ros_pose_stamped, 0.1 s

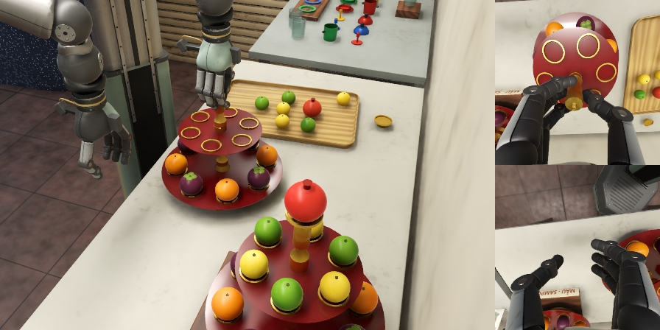R 419 -285 984, -1 0 -100, -54 84 1, 44, tips 0 -31 145, 23 29 146, 0 30 146, -23 29 146. L 421 -1 1046, 0 0 -100, -47 88 0, 20, tips 0 15 143, 23 -10 144, 0 -22 147, -23 -8 144. Base. Camera 1198 -473 1585, -63 45 -63, 58 82 0
right_pose: {position: {x: 0.4187, y: -0.2854, z: 0.9845}, orientation: {x: 0.283, y: -0.959, z: -0.002, w: 0.002}}
right_gripper: {position: 0.0438}
right_thumb: {thumb_x: 0.0000, thumb_y: -0.0314, thumb_z: 0.1446}
right_index: {index_x: 0.0230, index_y: 0.0293, index_z: 0.1465}
right_middle: {middle_x: 0.0000, middle_y: 0.0301, middle_z: 0.1464}
right_ring: {ring_x: -0.0230, ring_y: 0.0293, ring_z: 0.1464}
left_pose: {position: {x: 0.4205, y: -0.0011, z: 1.0456}, orientation: {x: 0.241, y: -0.971, z: -0.001, w: 0.000}}
left_gripper: {position: 0.0195}
left_thumb: {thumb_x: 0.0000, thumb_y: 0.0148, thumb_z: 0.1434}
left_index: {index_x: 0.0230, index_y: -0.0098, index_z: 0.1439}
left_middle: {middle_x: 0.0000, middle_y: -0.0224, middle_z: 0.1474}
left_ring: {ring_x: -0.0230, ring_y: -0.0081, ring_z: 0.1437}
base: {forward: 0.0000, left: 0.0000, turn_left: 0.000}

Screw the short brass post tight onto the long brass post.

right_pose: {position: {x: 0.4188, y: -0.2852, z: 0.9845}, orientation: {x: 0.283, y: -0.959, z: -0.001, w: 0.003}}
right_gripper: {position: 0.0439}
right_thumb: {thumb_x: 0.0000, thumb_y: -0.0314, thumb_z: 0.1447}
right_index: {index_x: 0.0230, index_y: 0.0292, index_z: 0.1464}
right_middle: {middle_x: 0.0000, middle_y: 0.0305, middle_z: 0.1464}
right_ring: {ring_x: -0.0230, ring_y: 0.0293, ring_z: 0.1463}
left_pose: {position: {x: 0.4219, y: -0.0002, z: 1.0459}, orientation: {x: 0.001, y: -1.000, z: -0.001, w: 0.001}}
left_gripper: {position: 0.0045}
left_thumb: {thumb_x: 0.0000, thumb_y: 0.0047, thumb_z: 0.1392}
left_index: {index_x: 0.0230, index_y: -0.0094, index_z: 0.1438}
left_middle: {middle_x: 0.0000, middle_y: -0.0084, middle_z: 0.1437}
left_ring: {ring_x: -0.0230, ring_y: -0.0082, ring_z: 0.1437}
base: {forward: 0.0001, left: 0.0001, turn_left: 0.000}
